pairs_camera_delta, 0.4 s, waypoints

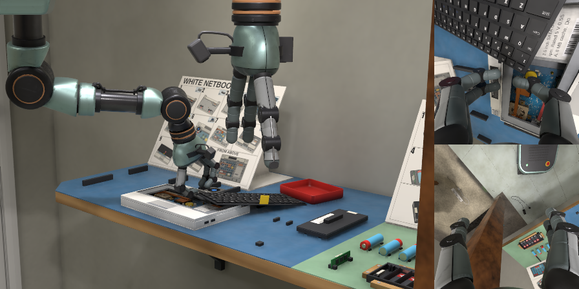R 47 -2 809, 0 98 21, -21 -20 96, 126, tips 0 -75 146, 12 74 147, -12 74 147. L -40 114 1558, 24 87 43, -66 47 -58, 18, tips 0 18 130, 12 -17 131, -12 -17 131. Base. Camera 467, 0 -98 -20

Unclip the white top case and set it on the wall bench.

R: position x=+1 y=+0 z=+0 rotation rx=+0.0 ry=+0.0 rz=-0.1 | L: position x=+2 y=+10 z=+2 grip=-1 thumb thumb_x=+0 thumb_y=+1 thumb_z=+0 index index_x=+0 index_y=-1 index_z=+0 middle middle_x=+0 middle_y=+0 middle_z=+0 | base forward=+0 left=+0 turn_left=+0.0
